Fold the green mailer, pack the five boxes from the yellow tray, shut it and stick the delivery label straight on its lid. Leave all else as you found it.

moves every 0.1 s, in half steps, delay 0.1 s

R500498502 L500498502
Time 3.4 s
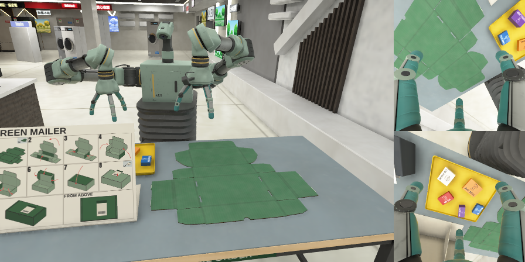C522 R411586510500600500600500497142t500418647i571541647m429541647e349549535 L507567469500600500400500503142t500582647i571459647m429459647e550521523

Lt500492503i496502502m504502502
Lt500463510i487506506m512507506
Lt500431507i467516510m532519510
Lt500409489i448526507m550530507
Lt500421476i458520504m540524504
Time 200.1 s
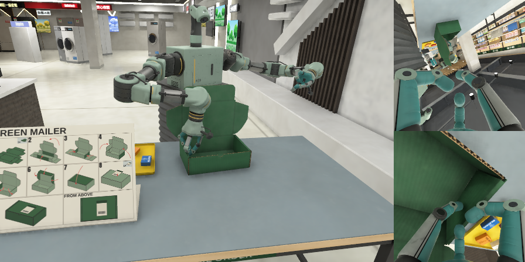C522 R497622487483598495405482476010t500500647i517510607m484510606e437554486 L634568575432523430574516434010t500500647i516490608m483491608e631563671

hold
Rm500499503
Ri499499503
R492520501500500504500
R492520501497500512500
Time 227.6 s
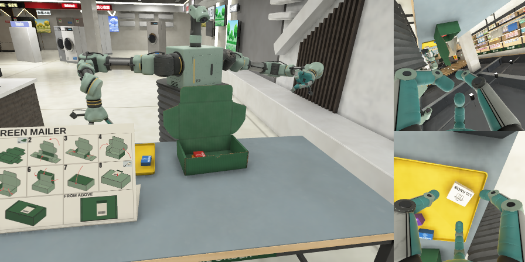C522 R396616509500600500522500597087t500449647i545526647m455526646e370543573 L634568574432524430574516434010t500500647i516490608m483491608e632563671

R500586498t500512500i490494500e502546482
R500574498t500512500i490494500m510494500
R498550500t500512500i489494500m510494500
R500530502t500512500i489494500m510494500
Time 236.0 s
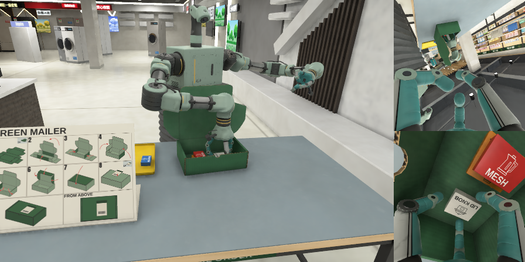C522 R532624495500600500475500597072t500457646i538522646m462522646e463555483 L634568574432523430574516434010t500500647i516490608m483491608e631562672

R427388477500498500500
R390432463
R358472452502496500500
R346490447502496500500
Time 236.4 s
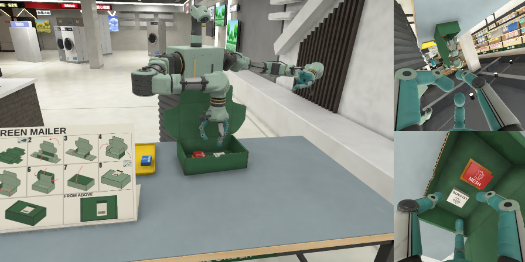C522 R520607491500600499474501597072t500457646i538522646m462522646e446545483 L634568575432523430574516434010t500500647i516490608m483491608e631562672

R344496446500494502500
R346496447
R346496447500494502500
R346496447
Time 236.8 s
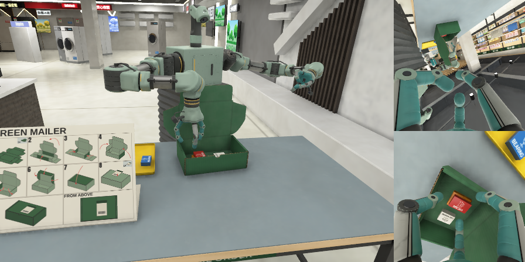C522 R493606481500600500471500596072t500457646i538522646m462522646e420544492 L634568575432524430574516434010t500500647i516490608m483491608e631562672

R345502455500494500500
R342508466500492500500
R341518480500488500500
R340528492500486500500
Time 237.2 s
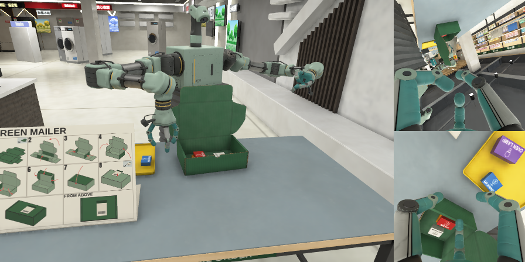C522 R467607474500600500467500595072t500457646i538522646m462522646e400544506 L634568574432524430574516434010t500500647i516490608m483491608e631562672

R343540498498486500500
R345548502498486502500
R378540502498488502500
R428524501
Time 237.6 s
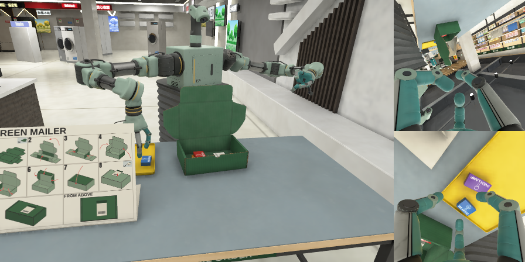C522 R440614473500600500460500592072t500457646i538522646m462522646e387544521 L634568575432524430574516434010t500500647i516490608m483491608e632562671

R472508501
hold
hold
hold
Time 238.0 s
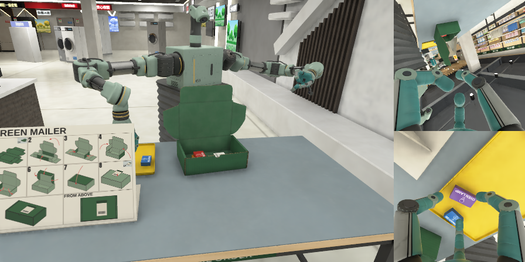C522 R434616473500600500458500591072t500457646i538522646m462522646e386544523 L634568574432524430574516434010t500500647i516490608m483491608e632562671

R500514502t500505500i496498500m504497500e504510496 Le500502498
R500530502t500512500i490494500m510494500
R502542500m510494500
R502544498t500512500i490494500m510494500
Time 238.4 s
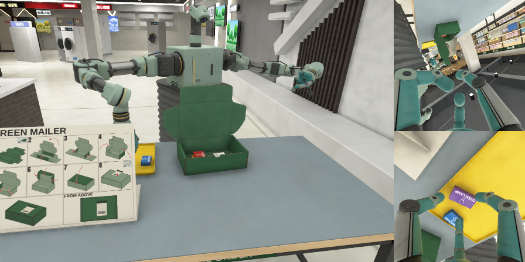C522 R434619473500600500458500591058t500464646i533519646m467519646e386545522 L634568575432524430574516434010t500500647i516490608m483491608e631562671

R500538500t500512500i490494500m510494500
R500532500t500510500i490494500m510494500
R498528502t500505500i495497500m505497500
R498526502t500502500i496498500m504498500
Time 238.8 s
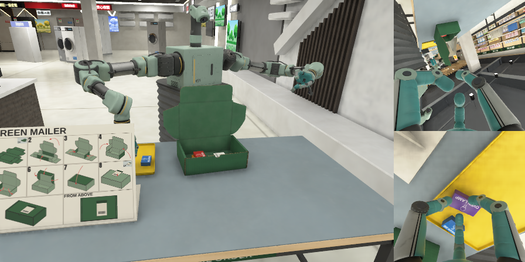C522 R434626473500600500458500591032t500478646i521512646m478512646e387546521 L634568574432524430574516434010t500500647i516490608m483491608e631562671

R498522502t500502499i497499499m503499499
R498524502t500507497i491495496m509495496
Rt500511495i485491493m515491493
Rt500507498i489494496m510494496
